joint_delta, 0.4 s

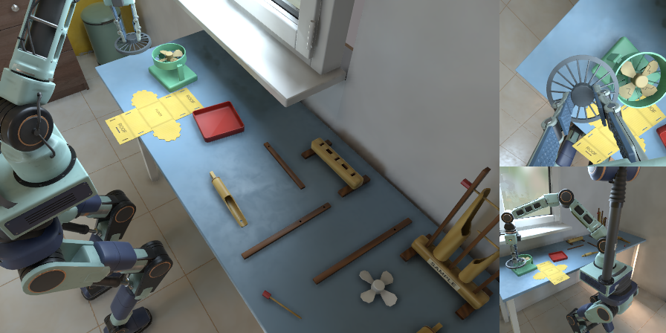R joints -21 45 36 76 -27 68 2, 468 393 892, 1 0 -100, 84 -54 1, 35. Torso joints 263. Base. Camera 57 -796 1632, 39 49 -78, 78 -62 0

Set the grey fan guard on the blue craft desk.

R434549473538477414575492
